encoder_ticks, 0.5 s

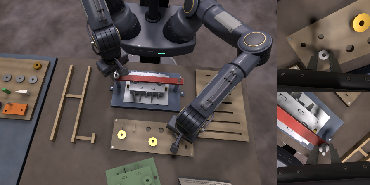R joints -30 20 -12 110 -18 57 -17, 397 -128 124, 0 0 -100, 71 -71 0, 26. L joints 18 66 51 69 -67 80 9, 594 146 13, 0 0 -100, -50 -87 0, 27. Torso joints 484. Base. Camera 765 11 801, -40 -5 -91, -10 100 -2
1712,2280,1912,3298,1847,2702,1860,26,2253,2797,2633,2831,1282,2953,2151,27,484,0,0,2048

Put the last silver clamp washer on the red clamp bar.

1710,2275,1913,3295,1847,2711,1860,42,2252,2792,2635,2830,1286,2958,2150,0,484,0,0,2048
